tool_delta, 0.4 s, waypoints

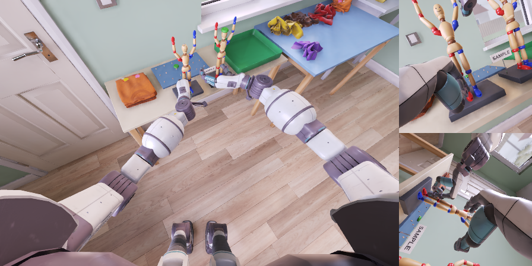R 69 574 671, -46 6 89, -89 -9 -46, 100, tips 22 -2 153, 34 118 154, 9 118 154. L -79 741 696, 1 79 62, 30 59 -75, 0, tips 30 -54 100, 26 -60 154, 8 -54 93. Base. Camera 1517, 0 88 47, 100 0 0

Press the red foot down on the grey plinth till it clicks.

R500500500500500500499t500501500i500500500m500499500 L498502508500500500501t500500500i500500500m500499500 B500500500
